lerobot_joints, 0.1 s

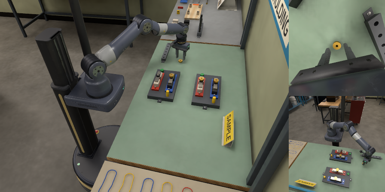R joints -52 73 34 0 72 -18, 468 512 882, 1 0 -100, -94 35 -1, 45. Torso joints 546. Base. Camera 657 -912 1816, -24 70 -67, 96 27 -6
{"j1.pos": -51.5, "j2.pos": 73.0, "j3.pos": 34.3, "j4.pos": -0.3, "j5.pos": 72.0, "j6.pos": -18.2, "grip.pos": 41, "t1.pos": 545.6, "forward.pos": 0.0, "left.pos": 0.0, "turn_left.pos": 0.0}

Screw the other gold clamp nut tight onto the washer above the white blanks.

{"j1.pos": -51.5, "j2.pos": 74.7, "j3.pos": 34.4, "j4.pos": -0.3, "j5.pos": 70.3, "j6.pos": -18.2, "grip.pos": 41, "t1.pos": 545.7, "forward.pos": 0.0, "left.pos": -0.1, "turn_left.pos": 0.0}
